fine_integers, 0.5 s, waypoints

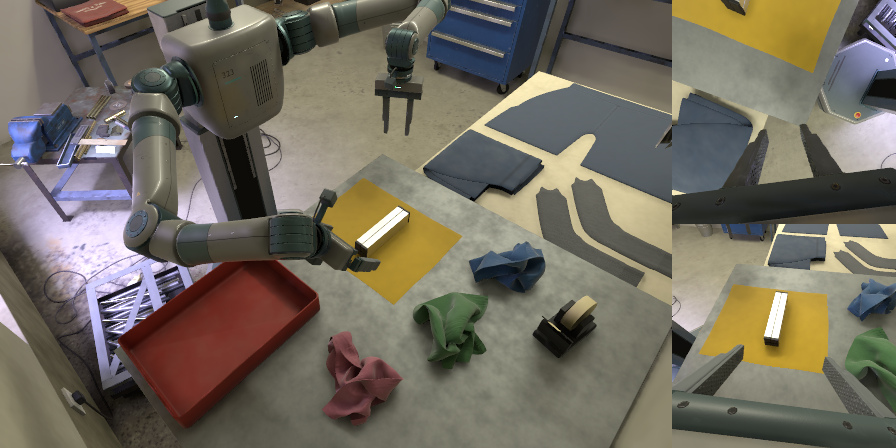R 693 -164 153, -12 64 -76, 99 6 -10, 128. L 458 274 128, 0 0 -100, -86 -50 0, 52. Base. Camera 1134 -585 887, -51 45 -73, 70 71 -5
69287,-16371,15338,-17571,-17990,-5316,12800,45832,27416,12788,27244,-15640,56,5161,0,0,0

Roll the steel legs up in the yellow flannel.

72754,-11845,14816,-19750,-20436,-2126,12800,45817,27431,12775,27243,-15701,-7,5161,-23,-6,9
